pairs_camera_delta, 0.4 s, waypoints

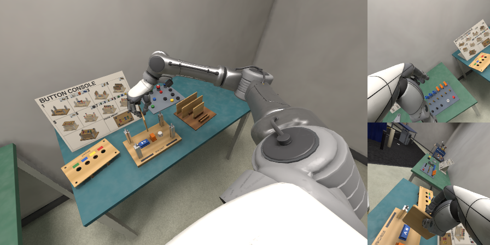R -184 -40 677, -5 70 71, -87 32 -38, 1, tips 17 42 133, 23 60 134, 5 59 132, -11 44 72. L -610 206 -12, 0 68 73, 62 58 -54, 104, tips 9 10 133, 25 -112 135, 7 -113 135, -11 -113 131. Base. Head -38 47. Camera 1513, 0 -68 -73

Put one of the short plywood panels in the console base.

R: position x=-72 y=+47 z=-15 rotation rx=+0.1 ry=-8.8 rz=-9.3 grip=-1 thumb thumb_x=+3 thumb_y=+13 thumb_z=-5 index index_x=-1 index_y=-6 index_z=-2 middle middle_x=+0 middle_y=-5 middle_z=-2 ring ring_x=+0 ring_y=+0 ring_z=+0 | L: position x=+0 y=+1 z=+0 rotation rx=+0.0 ry=+0.0 rz=+0.0 | base forward=+0 left=+0 turn_left=+0.0 | head pan=+0.1 tilt=+0.0
